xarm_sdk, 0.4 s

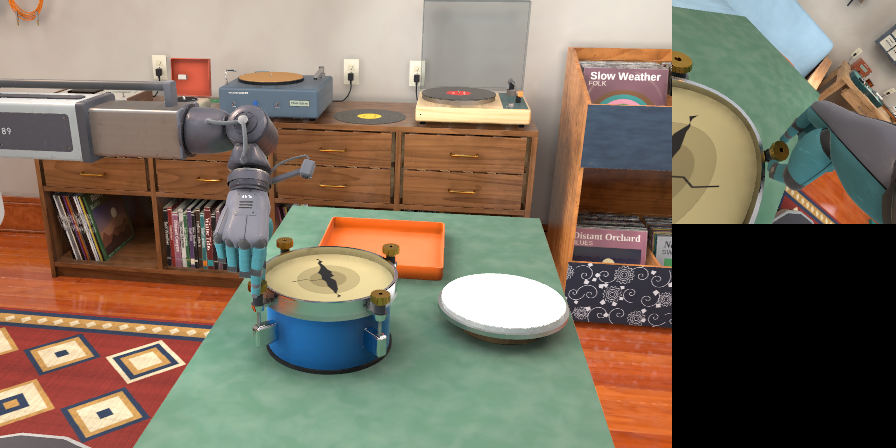R 575 -392 142, 0 1 -100, -29 -96 -1, 12, tips 16 24 122, 16 69 122, 7 33 75, -8 29 69, -17 31 60. Base. Camera 444 -1351 592, 24 91 -35, 97 -25 0
arm.set_servo_cartesian([574.5, -391.9, 141.8, -179.5, 0.0, -17.0])
arm.set_gripper_position(112)
arm.move_thumb(16.2, 23.8, 121.7)
arm.move_index(15.6, 68.8, 122.4)
arm.move_middle(6.8, 33.4, 75.3)
arm.move_ring(-7.9, 28.8, 69.1)
arm.move_little(-17.3, 31.0, 59.9)
base.move(0.0, 0.0, 0.0)

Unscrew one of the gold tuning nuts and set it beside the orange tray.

arm.set_servo_cartesian([574.2, -392.1, 142.5, -179.8, 0.5, -20.0])
arm.set_gripper_position(129)
arm.move_thumb(14.9, 26.7, 121.7)
arm.move_index(15.1, 71.3, 122.4)
arm.move_middle(5.8, 36.7, 86.5)
arm.move_ring(-8.9, 31.5, 77.4)
arm.move_little(-18.3, 32.0, 70.7)
base.move(0.0, 0.1, 0.0)
